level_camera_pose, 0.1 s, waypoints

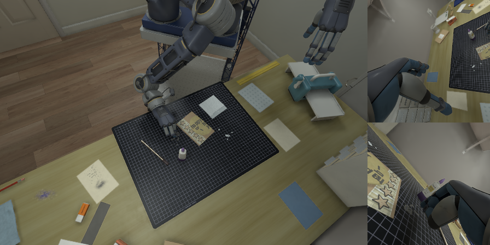R -10 636 295, 27 83 -49, 40 -56 -73, 0, tips 18 37 68, 14 41 105, 5 36 62, -8 34 56. L 336 311 403, 0 100 0, 26 0 97, 81, tips 13 10 103, 18 -89 104, 3 -89 105, -11 -90 102. Camera 666, 4 88 48, 100 -5 0
R498659324527583451540444427000t500500500i500500500m500500500r500500500 L584578351500600500526500597081t500500500i500500500m500500500r500500500

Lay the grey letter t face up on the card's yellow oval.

R497662324527583451541445427000
